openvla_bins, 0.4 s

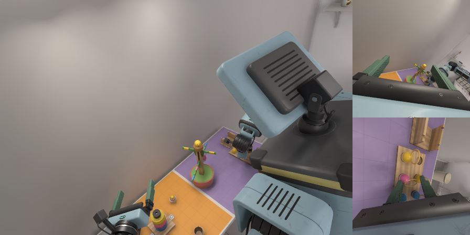R 379 188 1166, 34 32 89, 19 -94 27, 45. L -130 233 668, 4 -54 84, 88 -38 -29, 110. Base. Camera 951, -16 -80 -58

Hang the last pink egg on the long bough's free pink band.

128 128 128 128 128 128 65 128 128 128 128 128 128 255 128 128 128
